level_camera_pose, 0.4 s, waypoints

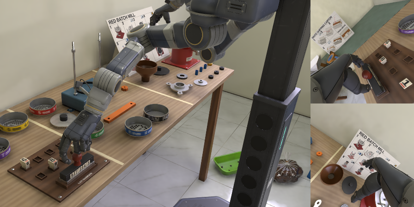R 59 491 1642, 0 100 0, -81 0 59, 96, tips 15 -12 123, 21 106 124, 4 106 125, -13 107 122, -28 104 102. L -195 648 840, 0 100 0, 62 0 79, 65, tips 15 -7 124, 24 -87 125, 6 -87 125, -10 -40 63, -22 -40 56. Base. Camera 742, 3 48 88, 100 -7 0
R515623661500600500419500559096t500500500i500500500m500500500r500500500l500500500 L451662460500600500562500579065t500500500i500500500m500500500r500500500l500500500 B500500500

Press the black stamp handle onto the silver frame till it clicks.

L458648455500600500562500579066t500501500m500499500r500500503l500500502 B500499500
